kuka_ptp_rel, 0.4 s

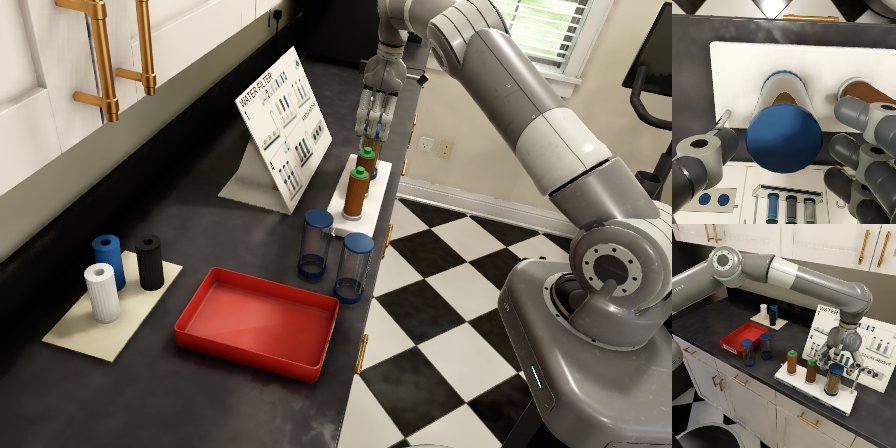R joints 52 62 -44 55 12 91 171, 292 -684 1093, 0 0 -100, 27 96 0, 69, tips 0 -47 176, 30 45 178, 0 45 178, -30 45 178. Torso joints 890. Camera 518 470 1640, -12 -79 -60, -99 4 14

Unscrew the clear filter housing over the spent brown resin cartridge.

PTP_REL {A1 -0.83, A2 1.44, A3 -2.15, A4 0.50, A5 2.77, A6 -0.44, A7 -0.54}
GRIP(68.1)
